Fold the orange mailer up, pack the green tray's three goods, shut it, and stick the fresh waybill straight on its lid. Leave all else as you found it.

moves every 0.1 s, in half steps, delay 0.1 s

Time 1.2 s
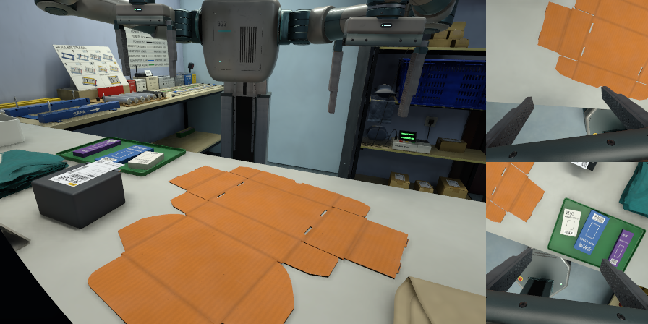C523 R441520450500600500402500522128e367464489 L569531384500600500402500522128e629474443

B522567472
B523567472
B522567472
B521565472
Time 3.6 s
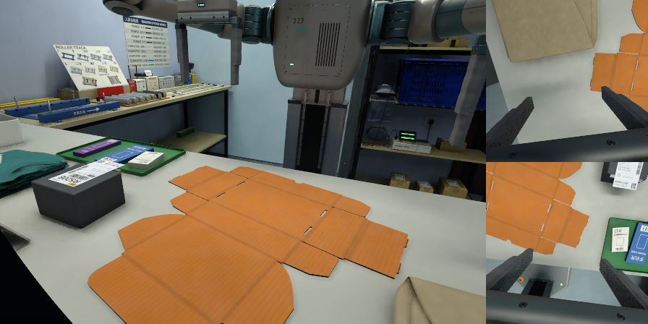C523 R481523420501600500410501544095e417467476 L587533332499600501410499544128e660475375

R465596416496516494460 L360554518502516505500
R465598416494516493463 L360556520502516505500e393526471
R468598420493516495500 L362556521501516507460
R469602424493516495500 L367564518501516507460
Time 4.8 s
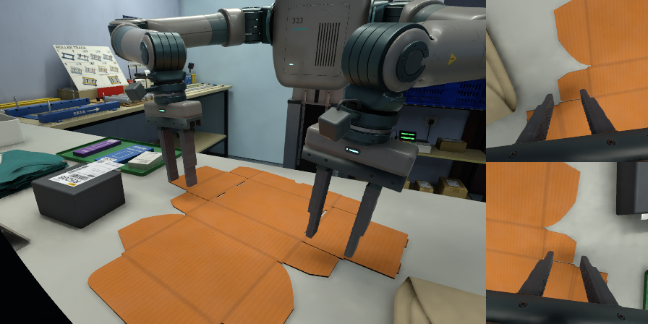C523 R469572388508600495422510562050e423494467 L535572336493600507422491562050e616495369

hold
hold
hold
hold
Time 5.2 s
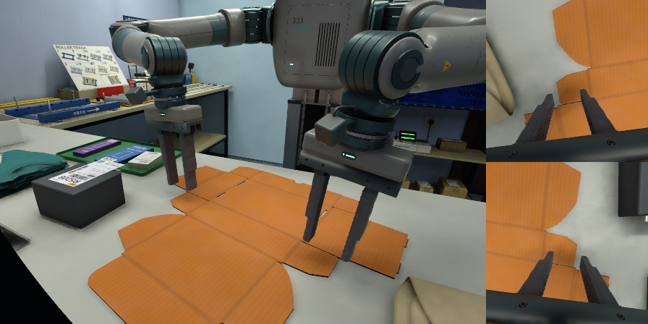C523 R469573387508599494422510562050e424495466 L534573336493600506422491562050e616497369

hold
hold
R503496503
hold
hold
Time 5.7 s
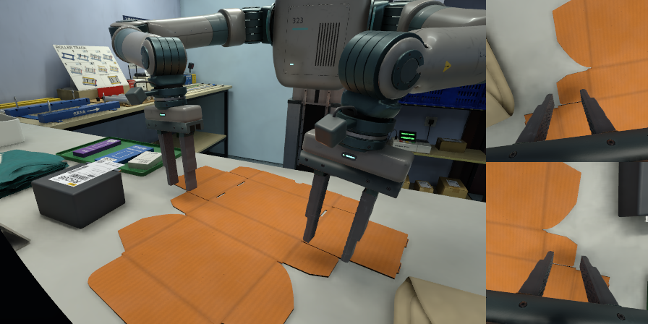C523 R469573387508599494422510562050e424495466 L534573336493600506422491562050e616497369

hold
R503518499 L500518504e493504501
R503538499 L498536506
R505548498 L498544506
R503540497 L498538506
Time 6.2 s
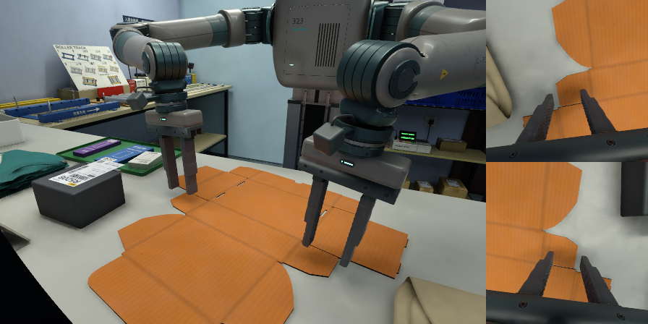C523 R469577387508600494422510562050e424498466 L534577336493600506422491562050e615498369

R506524496 L495524507
R508510497 L494510508
R513502495 L490500509
R516500492 L488498512
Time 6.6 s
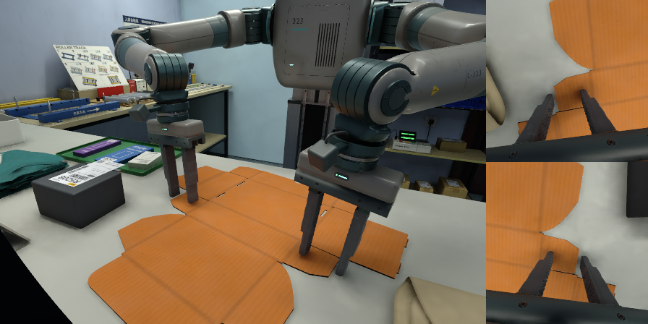C523 R469580387507600494422509562051e425499465 L533580337493600506422491562051e614500369

R516496492497500497500 L489494511503500503500
R511488494496500494500 L495488507506500507500
R510478496488500486500 L495476507510500513500
R510466496484500480500 L492466508516500520500
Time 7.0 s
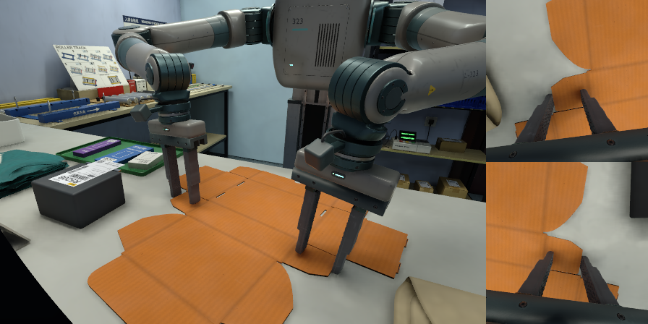C523 R471579385509599493422511562051e425499465 L532579337491599508422488561051e615500369

R516458494478500474500 L488458512521500528500
R520452489474500468500 L484452517524500531500
R527450481474500468500 L476452522524500531500
R537450474475500470500 L466454529525500530500
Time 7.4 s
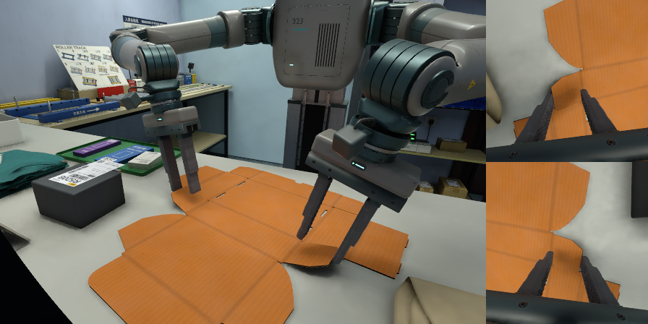C523 R471572385523596482425529560052e420500474 L531572338477596518425471559052e620500369

R546456467478498474500 L457462536522500526500
R552468463481498477500e504514500 L450472542519502523500
R558484459484498480500e511512485 L446488547514502519500
R560500455e519520475 L443502548512502514500
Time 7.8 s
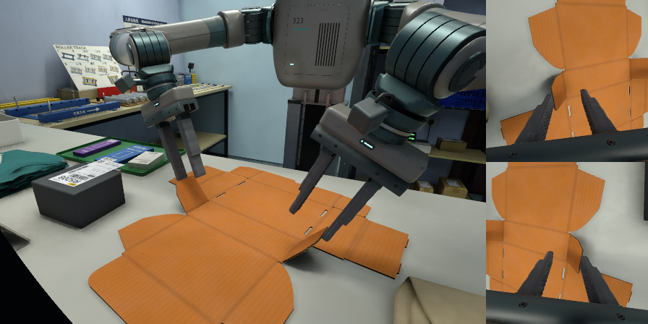C523 R476564382531591474428541557051e419500476 L527564341468591525428459556051e621500369

R560516455e525526467 L443516548
R559530457495498491500e529530462 L447530545
R553544461 L451546540
R546558467 L458558534
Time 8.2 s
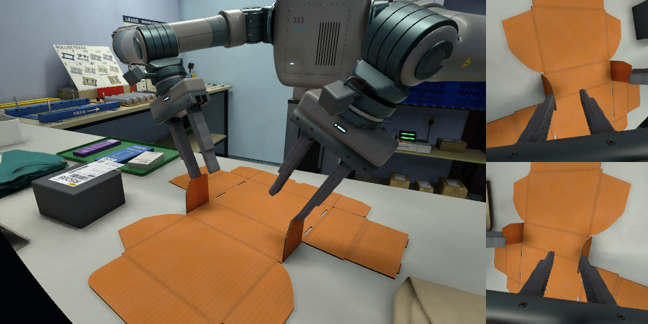C523 R486560374536588471430547554047e423500469 L517561349464589528430454555047e616501370

R536568476 L467566527
R535536473 L467536527
R529522488 L480520528
R525526493 L486526524e484514506
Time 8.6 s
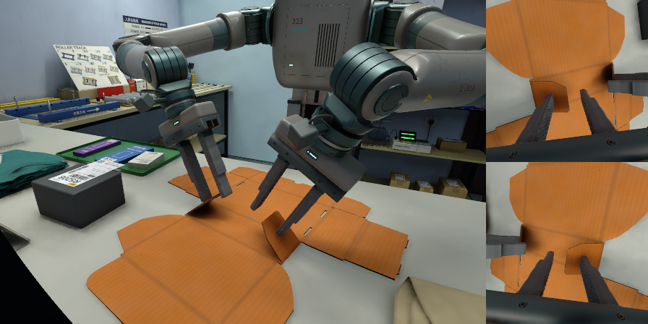C523 R490571370537588471430547555050e427505465 L512571353464589529430454555050e613506371

R516528492 L488528514
R509528493 L491528507
R506520496 L494522504
R503508499 L499508502
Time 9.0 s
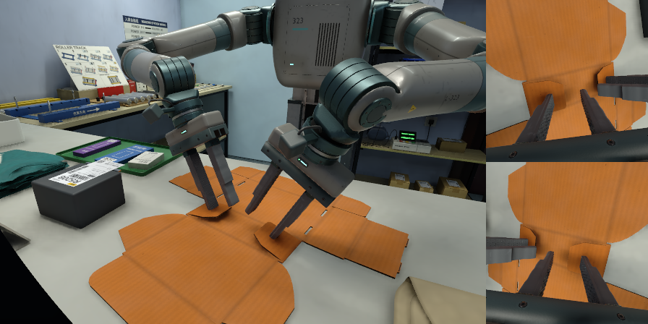C523 R492575369537588471430547554050e429508464 L510575354464589529430454555050e612508372

R499490502504500506500 L504490502495500496500
R495474507510500513500 L508474497491500490500
R483460515516500520500 L519460486484500480500
R470452526520502525500 L533452477479500476500
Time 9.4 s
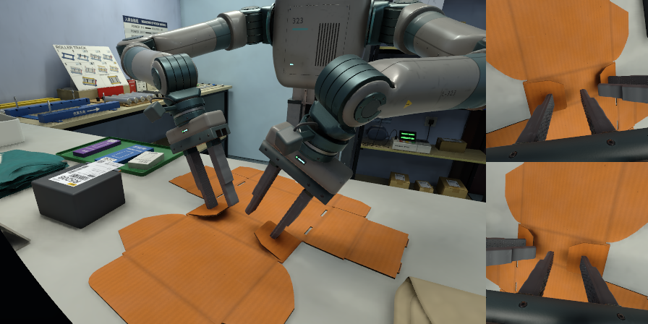C523 R491572369532591475428541556050e430504461 L511572353468591525428459557050e611505371

R452462543524500531500 L551460465476500469500
R445474560527500535500 L568472461473500467500
R473490591524500531500 L594488493476500469500e534456490
R504502621520500525500 L617502531480500475500e573472491
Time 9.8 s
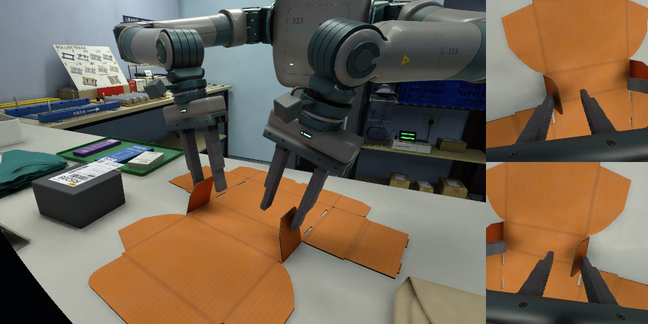C523 R484567378515598487423520561050e429495458 L521567348484598512423480561050e612496369

R500508636515500517500 L634510532487500484500e604486495
R472510640 L643510505493500491500e612496501
R443512637 L646512476e618500508
R430516633 L643516464e616500513
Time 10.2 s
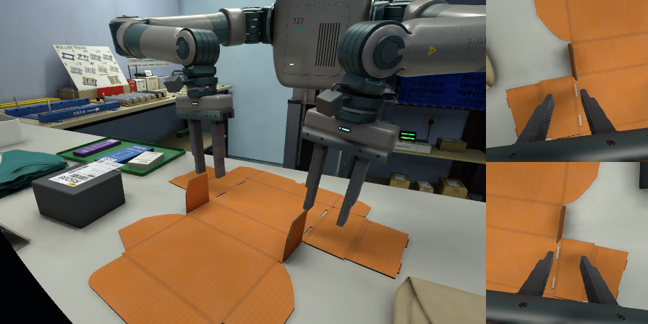C523 R481569399507599493422510561050e422493469 L543569350492599506422490562050e631493369

R429530624 L635530461
R435544614502500501500 L623542464
R456538579 L586538475
R477524545 L548522488
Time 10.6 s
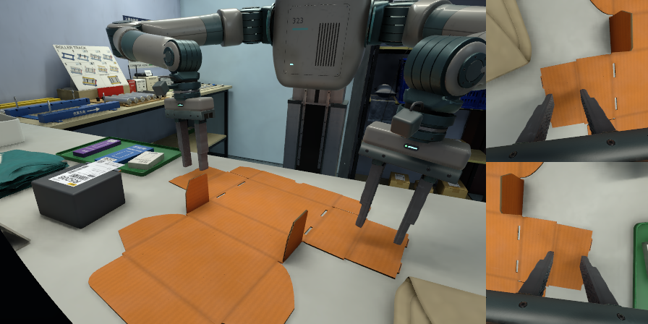C523 R471575418507599493422510562050e413495488 L563574345492599506422490562050e647495372

L517508496
hold
hold
hold
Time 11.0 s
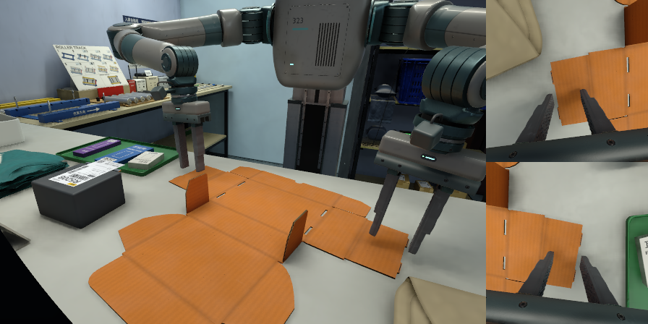C523 R469576419507600494422510562050e412496489 L566576344492599506422490562050e649496372

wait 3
L499498502
hold
hold
R501510503 L501510503
R504522502 L501522503498500499500
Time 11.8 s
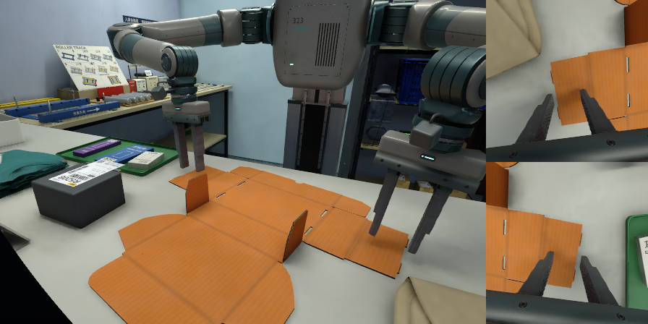C523 R469576419507600494422510562050e412496489 L565576344492599506422490562050e649496372

R504528502 L501528503
R504524500 L501524503
R505514498 L498516504
R508506497 L495506507
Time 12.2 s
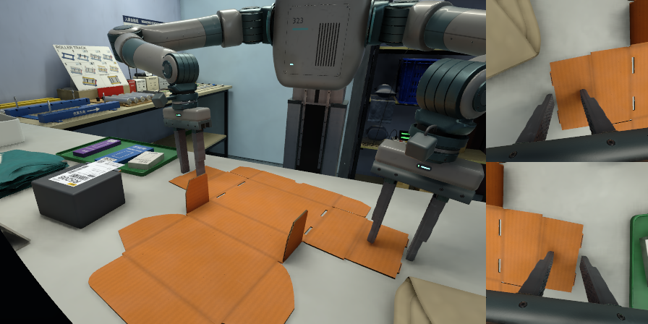C523 R470580419507600494422509562050e413498489 L565580344493600506422491562050e648498373

R511504494 L490502509
R515500491e504496484 L486498512
R515496491498500495500 L488494512503500503500
R509490495494500493500 L492488508506500507500
